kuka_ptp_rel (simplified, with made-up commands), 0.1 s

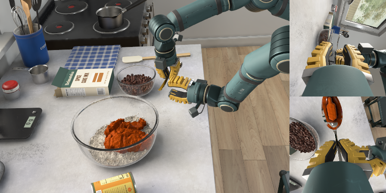R joints -7 59 11 52 -37 83 -45, 692 -115 112, -7 -16 -98, -93 37 0, 4. L joints -6 57 11 108 -7 -66 68, 679 -47 99, 93 -35 0, 2 6 100, 28. Torso joints 97. Camera 635 1008 813, 11 -81 -57, -99 -7 -8

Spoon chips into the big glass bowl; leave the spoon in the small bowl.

R: GRIP(0.0)
L: GRIP(27.0)
